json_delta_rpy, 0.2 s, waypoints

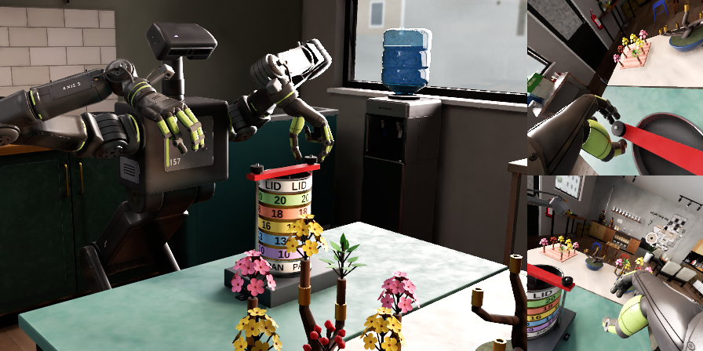R 426 -216 356, 31 30 -90, 95 -4 32, 46, tips 15 16 124, 24 77 125, 6 77 125, -10 40 66, -22 39 60. L 488 85 310, 0 -1 -100, -68 -73 0, 37, tips 15 -21 124, 24 -73 125, 6 -72 125, -10 -40 66, -22 -39 60. Base. Camera 1531 -946 587, -74 63 -22, 65 76 1

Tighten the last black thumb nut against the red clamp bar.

{"right": {"position": {"x": -10.5, "y": -22.4, "z": 1.3}, "rotation": {"roll": 1.2, "pitch": -3.9, "yaw": 7.5}, "grip": 0.48, "thumb": {"thumb_x": 0.2, "thumb_y": 0.3, "thumb_z": 0.0}, "index": {"index_x": 0.0, "index_y": 0.1, "index_z": 0.0}, "middle": {"middle_x": 0.0, "middle_y": 0.1, "middle_z": 0.0}, "ring": {"ring_x": -0.1, "ring_y": 0.7, "ring_z": -0.6}, "little": {"little_x": 0.1, "little_y": 0.6, "little_z": -0.5}}, "left": {"position": {"x": -0.3, "y": -0.6, "z": -2.3}, "rotation": {"roll": 0.0, "pitch": 0.0, "yaw": -0.1}, "grip": 0.32, "thumb": {"thumb_x": 0.0, "thumb_y": -3.0, "thumb_z": 0.0}, "index": {"index_x": 0.0, "index_y": 4.0, "index_z": 0.0}, "middle": {"middle_x": 0.0, "middle_y": 5.0, "middle_z": 0.0}, "ring": {"ring_x": 0.0, "ring_y": 0.0, "ring_z": 0.2}, "little": {"little_x": 0.5, "little_y": 0.0, "little_z": 0.4}}, "base": {"forward": 0.1, "left": 0.1, "turn_left": 0.0}}
